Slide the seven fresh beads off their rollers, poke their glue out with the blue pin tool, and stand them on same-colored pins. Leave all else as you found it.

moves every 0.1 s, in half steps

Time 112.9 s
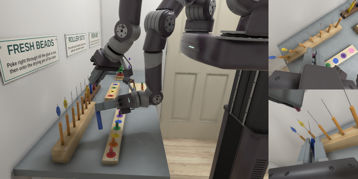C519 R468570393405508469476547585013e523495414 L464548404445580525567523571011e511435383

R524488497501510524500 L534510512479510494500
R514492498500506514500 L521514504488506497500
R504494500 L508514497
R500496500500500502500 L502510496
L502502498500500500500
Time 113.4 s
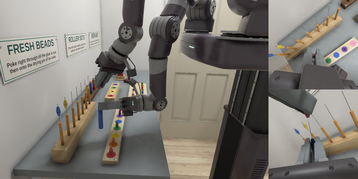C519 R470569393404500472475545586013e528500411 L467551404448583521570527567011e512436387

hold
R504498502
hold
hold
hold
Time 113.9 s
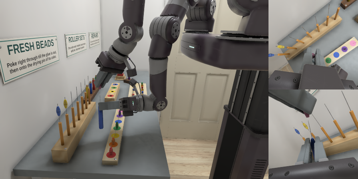C519 R470569393404500472475545586013e528500411 L467551404448583521570527566011e512436387

hold
L502500500
hold
L502500498
L502502498
L502504498
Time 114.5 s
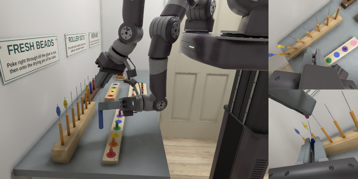C519 R470569393404500472475545586013e528500411 L467552404448583521570527566011e511436387

L502504498
L502502500
L504502500
L504504500
L504504498
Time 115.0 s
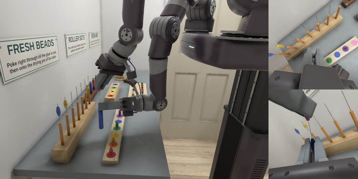C519 R471569393404500472475545586013e528500411 L467553403448583521570527566011e511437387

hold
hold
hold
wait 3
L502502500
hold
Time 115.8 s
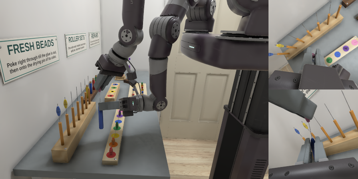C519 R470569393404500472475545586013e528500411 L467553403448583521570527566011e510438386

hold
L504502500
hold
hold
L502502500
hold
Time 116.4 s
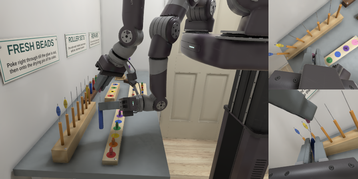C519 R471569393404500472475545586013e528500411 L467554403448583521570527566011e510438386

L502502500
hold
L504502500
hold
L504502498
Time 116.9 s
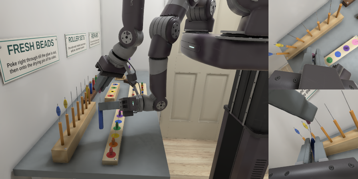C519 R471569393404500472475545586013e528500411 L467554403448583521570527566011e510439386

hold
hold
L502502500498500500500
L502502500
hold
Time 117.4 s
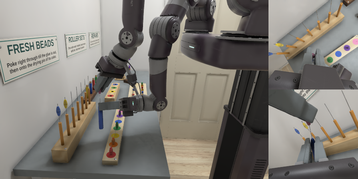C519 R470569393404500472475545586013e528500411 L467555402448583521570528566011e510439386

L502502500
Le488502499
L504502500
hold
L504502500
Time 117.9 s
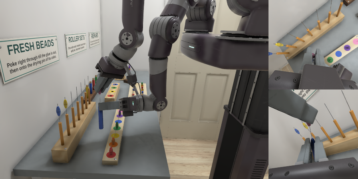C519 R470569393404500472475545586013e528500411 L467555402448583521570528566011e509439387

hold
L502502498
hold
hold
L502502500
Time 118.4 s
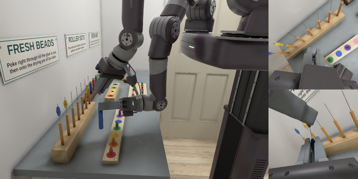C519 R470569393404500472475545586013e528500411 L467556402448583521570528566011e509440386

hold
L504502500
hold
hold
L502502498
hold
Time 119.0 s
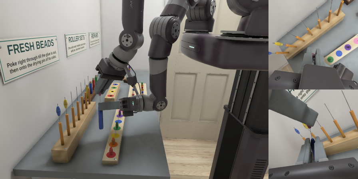C519 R470569393404500472475545586013e528500411 L467557401448583521570528566011e508440386

hold
L502502500
hold
L502502500
hold
L504502500
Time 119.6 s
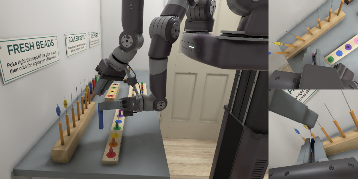C519 R470569393404500472475545586013e528500411 L467557401448583521570528566011e508441386

hold
L504502498
hold
L502502500
L502502500
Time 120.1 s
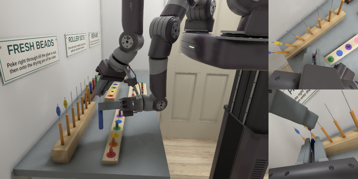C519 R470569393404500472475545586013e528500411 L467558401448583521570528566011e508441386

hold
L502502500
hold
L502502500
hold
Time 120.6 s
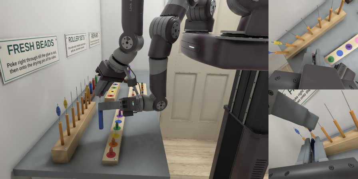C519 R470569393404500472475545586013e528500411 L467558401448583521570528566011e507442386

hold
L504500498
L504502498
hold
L502502500
hold
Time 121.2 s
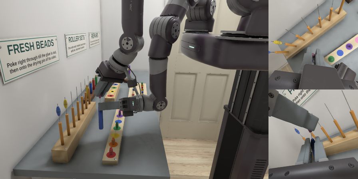C519 R470569393404500472475545586013e528500411 L467559400448583521570528566011e507442386

L502502500
hold
L504502500
hold
L504502500
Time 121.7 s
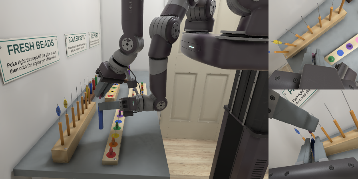C519 R471569393404500472475545586013e528500411 L468559400448583521570528566011e507443386

L502502498
L502504498
L502504500
L502502500
hold
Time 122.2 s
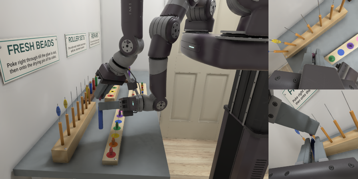C519 R470569393404500472475545586013e528500411 L468561399448583520570528566011e506444386

hold
L503490506
L501482510
L500472514
L500464518
L498460518
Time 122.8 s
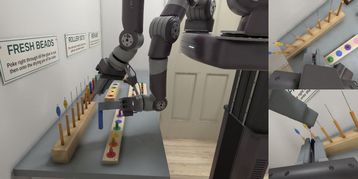C519 R470569393404500472475545586013e528500411 L467555402448583520570528566011e509439387

L500460518
L504458516
R500498504 L509462509502500500500
R502498520500502498500 L522474498504498502500
R503500542497504494500 L533490486508496503500
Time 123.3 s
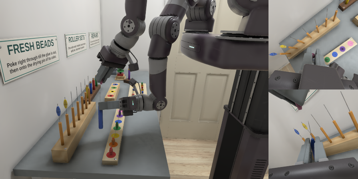C519 R470569394404500472475545586013e527500412 L469546404447582521569527567011e514431387

R504500572497506488500 L538518482515494504500
R504502596496508486500 L537538486519492506500
R504502608494510485500 L535548490521490506500
R502498612495510487500 L534548496523490506500
R504484608497510488500 L528546521521490506500
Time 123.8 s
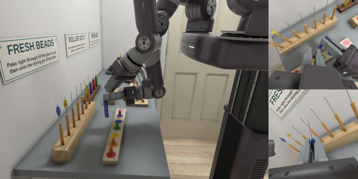C519 R471569418403511478487550585013e518495426 L478555401442576530563518576011e509443385

R505470604497508490500 L521542548517492506500
R505458600497506492500 L514538573513494505500
R503452600497504494500 L511536585512496503500
R503450598498504496500 L508534592510496503500
R502450596498504496500 L508534592511494505500
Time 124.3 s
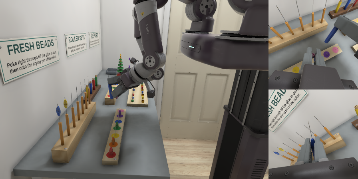C519 R471559445403519483496553585013e510482454 L481566419437569536558510581011e513458403

R502448596500504496500 L508536590513494505500
R502448596499504494500 L510536589512496503500
R502448594499504494500 L508534590512496503500e537548560
R502452590500504496500 L507534586512496503500e536548554
R502462572500502496500 L507538568510496503500e527550543
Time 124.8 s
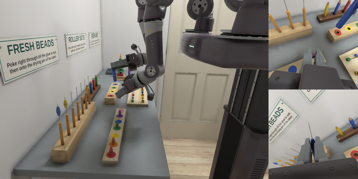C519 R472547471404524487502554584013e515465484 L483576444433563540553503585011e523471420

R501474548 L505538546506498501500
R501484524500502498500 L502534522
R499492506 L500524504
L502512498
hold
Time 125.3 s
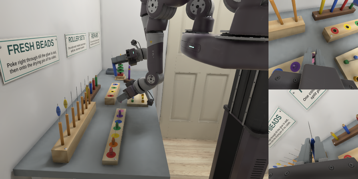C519 R471543477404526488504554584013e519460490 L483584450432561541552500585011e525480423

hold
hold
L502498498
hold
R503498494 L501498494
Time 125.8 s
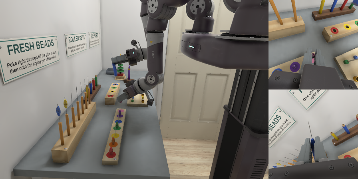C519 R471543478404526488504554584013e519460490 L483584450432561541552501585011e525480423

R503498494
hold
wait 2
L502500500
hold
L502502500
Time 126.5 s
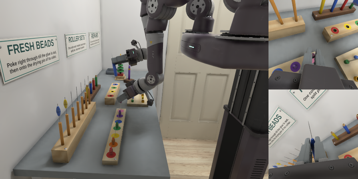C519 R471543477404526488504554584013e519460490 L483584450432561541552501585011e525480423

L502504500502500498500
L502506500
L502506498500500500500
L502506498
L502504498
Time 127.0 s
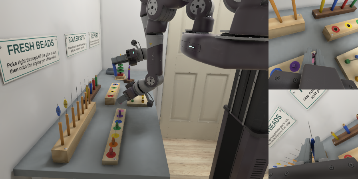C519 R471543477404526488504554584013e519460490 L483586450433562541552500585011e525482423

hold
hold
hold
L502510498
L502522498
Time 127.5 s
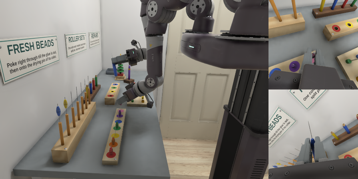C519 R471543477404526488504554584013e519460490 L483588450433562541552500585011e525483423

L502534498
L500534498
L502526498
L502514498
L502506498
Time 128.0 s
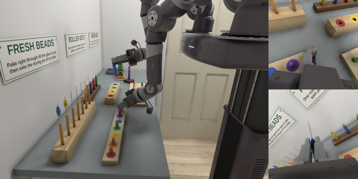C519 R471543477404526488504554584013e519460490 L483595450433561541552500585011e526491422

L502500498500500500514
hold
hold
hold
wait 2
L502484498
